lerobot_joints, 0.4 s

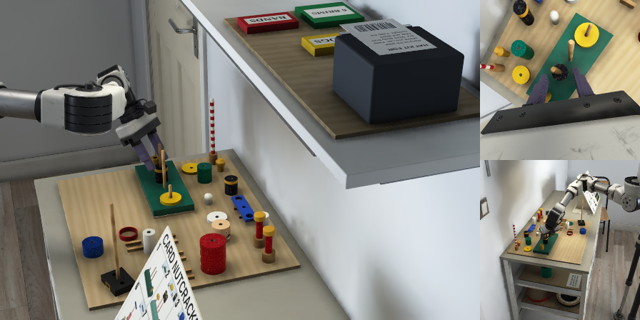R joints 42 93 -104 120 -119 94 126, 715 40 87, 35 -36 -87, -72 -69 0, 47. Torso joints 677. Base. Camera 351 -1685 1044, 28 83 -48, 95 -32 -1
{"j1.pos": 42.0, "j2.pos": 92.6, "j3.pos": -103.7, "j4.pos": 119.8, "j5.pos": -119.2, "j6.pos": 94.1, "j7.pos": 126.2, "grip.pos": 43, "t1.pos": 676.8, "forward.pos": 0.0, "left.pos": 0.0, "turn_left.pos": 0.0}

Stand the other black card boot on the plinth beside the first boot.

{"j1.pos": 42.5, "j2.pos": 96.2, "j3.pos": -97.8, "j4.pos": 120.0, "j5.pos": -113.5, "j6.pos": 96.7, "j7.pos": 123.8, "grip.pos": 43, "t1.pos": 676.8, "forward.pos": 0.1, "left.pos": 0.0, "turn_left.pos": 0.0}
